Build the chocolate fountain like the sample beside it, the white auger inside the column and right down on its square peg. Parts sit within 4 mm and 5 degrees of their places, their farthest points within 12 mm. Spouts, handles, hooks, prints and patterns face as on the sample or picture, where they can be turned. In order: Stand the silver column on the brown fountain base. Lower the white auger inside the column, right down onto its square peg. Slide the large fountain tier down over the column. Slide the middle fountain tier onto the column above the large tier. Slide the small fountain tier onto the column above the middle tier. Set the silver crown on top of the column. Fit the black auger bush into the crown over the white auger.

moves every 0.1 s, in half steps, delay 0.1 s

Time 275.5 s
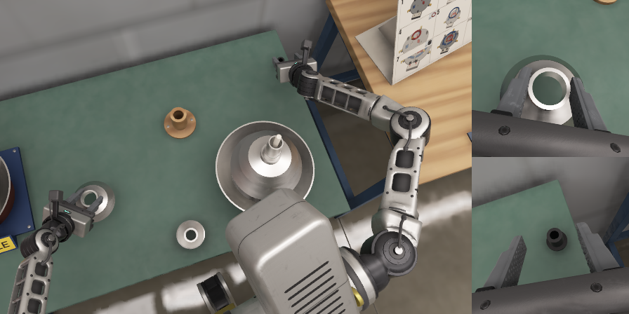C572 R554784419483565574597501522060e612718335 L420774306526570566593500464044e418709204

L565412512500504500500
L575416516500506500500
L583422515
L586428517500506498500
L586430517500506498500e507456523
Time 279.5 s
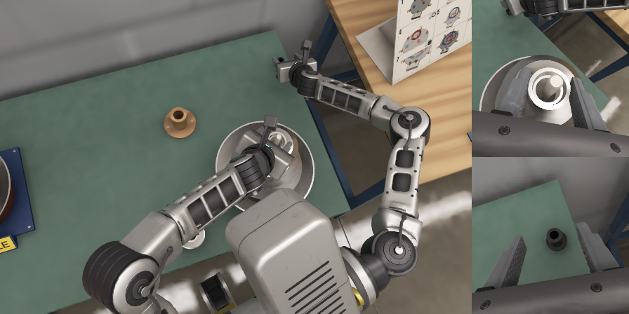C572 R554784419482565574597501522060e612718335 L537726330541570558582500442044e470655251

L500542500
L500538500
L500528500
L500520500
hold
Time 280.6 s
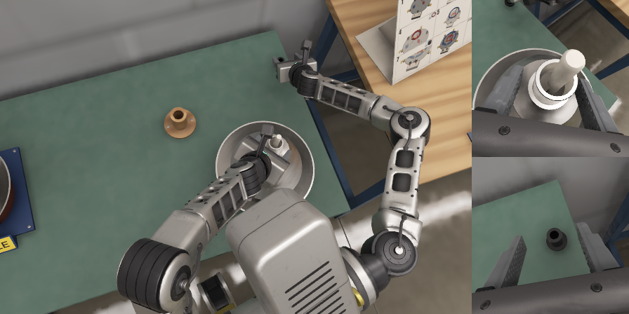C572 R554784419482565574597501522060e612718335 L537735330541570558582500442072e481652252

L497494496
L492484487
L481468473
L469450458
L455460446500502500500
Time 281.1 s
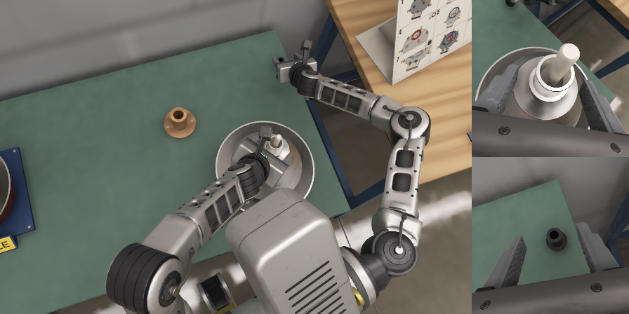C572 R554784419482565574597501522060e612718335 L534731326541570558582500442072e471651247

L442496438498506502500
L436536437496510503538
L435564443493512505500
L436578449493514505500
L436582451495514505500e467518492
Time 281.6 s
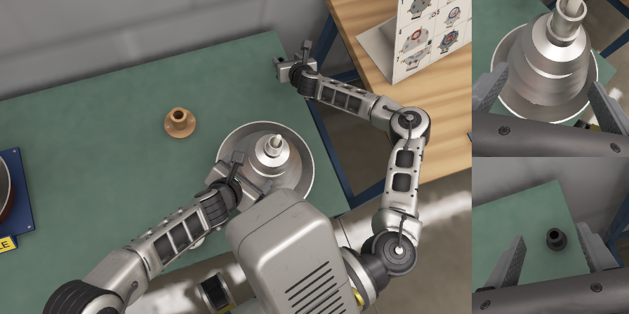C572 R554784419482565574597501522060e612718335 L520734312543572554578501438108e456653238

L438582450495512505500e481510493
L438580450495512505500e478516499
L438582450493512505500e432554495
L436582451493512505500e396592478
L436582449495512505500e390616461
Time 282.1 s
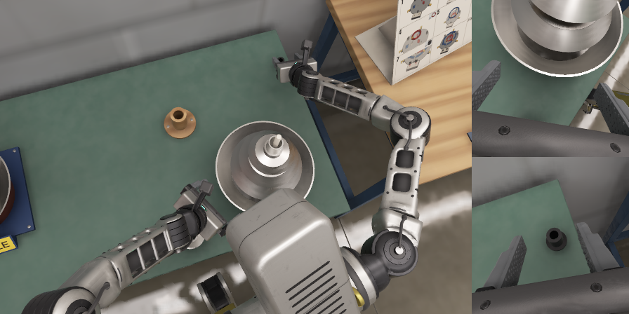C572 R554784419482565574597501522060e612718335 L502757297546577544569501428110e439667235

L436582449495514507500e406616447
L438578452495514507500e425610438
L441574454495512505500e444604432
L455560462496510503500e462586437
L467540476498506504500e480558455
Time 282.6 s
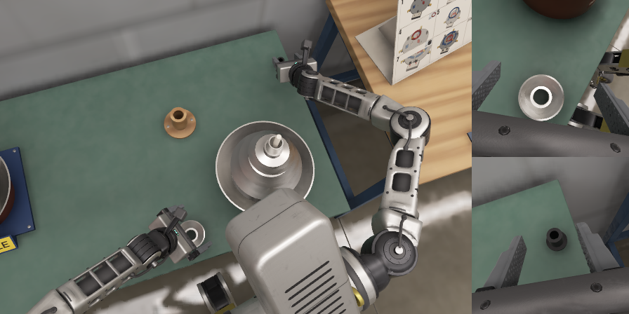C572 R554784419482565574597501522060e612718335 L486778284547581536561500421110e420695218

L481520488e491534473
L492508497500502502500
L498502500
hold
hold
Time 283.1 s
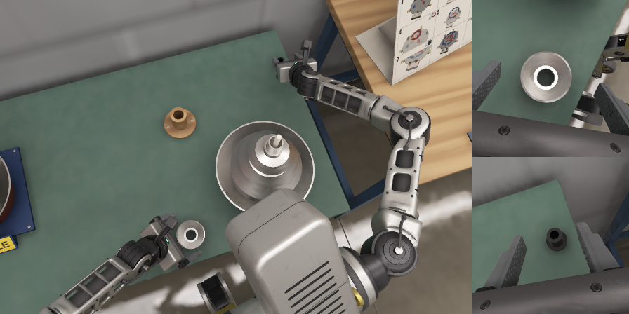C572 R554784419482565574597501522060e612718335 L483782281546582534559500419110e419699215

L504508502
L507520505e498514516
L511536507e495534520
L515548510e497552524
L515552510e499554524
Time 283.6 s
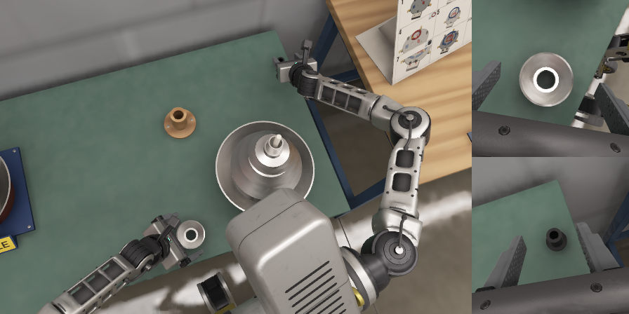C572 R554784419483565574597501522060e612718335 L484788283546582534558500419110e418706219

L513546510e500550518
L509534507e500536514
L507524505e503526508
Le500512502
hold
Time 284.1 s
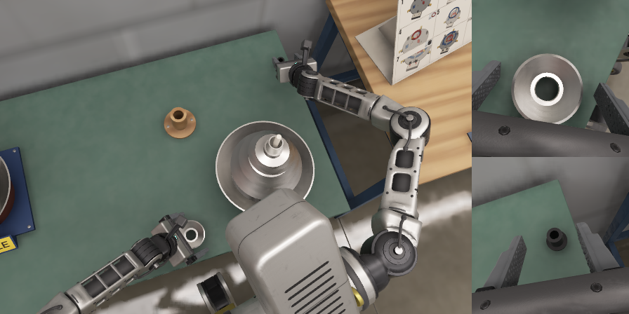C572 R554784419483565574597501522060e612718335 L487797285546582534559500419110e419714222

L500500500
L500500500500500500460
L500500500500500500460
L500500500500500500460
L500500500500500500490
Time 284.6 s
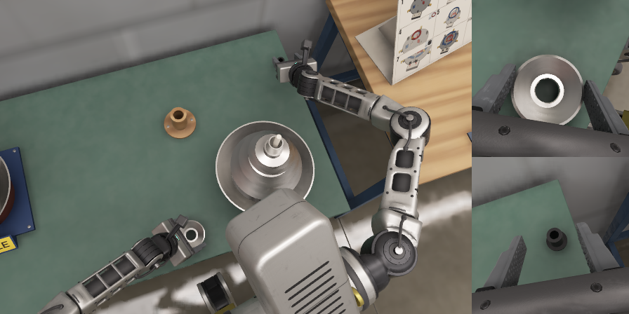C572 R554784419482565574597501522060e612718335 L487797285546582534559500419076e419714222

L500500500500500500490
L500500500500500500490
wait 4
L500488500e499504490
L500470500e497500479
L502442502e497486477
L505420505e499468480
L513404512500498500500
